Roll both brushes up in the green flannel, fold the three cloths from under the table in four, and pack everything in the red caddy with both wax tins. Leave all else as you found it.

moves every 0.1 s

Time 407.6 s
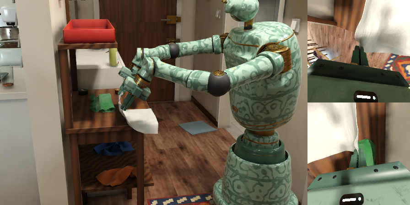C519 R456618628448583481418445484002e523577698 L467618572445583498582555516002e557580534

R515495502499500504500 L515495501499500505500
R515496502499500505500 L516495502499500505500
R515498502499500505500 L516498502499500505500
R515499503499500505500 L515499501499500505500
R516501502499500506500 L515501502499500506500
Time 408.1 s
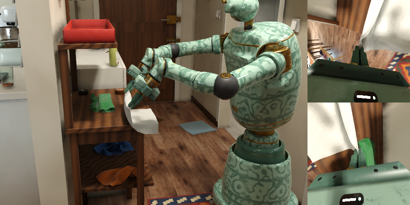C519 R464616629441578479423438485002e524578706 L475616573437578497576563515002e563581527

R516502503499500507500 L516501502499500507500
R516504503499500507500 L516504502498500507500
R515504503498500507500 L516505502498500507500
R516506503498500507500 L516506503499500507500
R515506503498500507500 L516506502499500507500
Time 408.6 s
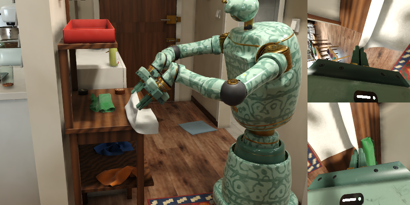C519 R472618630431569477432428487002e526582712 L483618574428569495568572514002e568585521

R515506502499500507500 L515506503498500507500
R514507503499500507500 L514507502498500507500
R513508503499500507500 L513508503499500507500
R513508503498500507500 L512508503499499507500
R512509503499501506500 L512509502499499506500
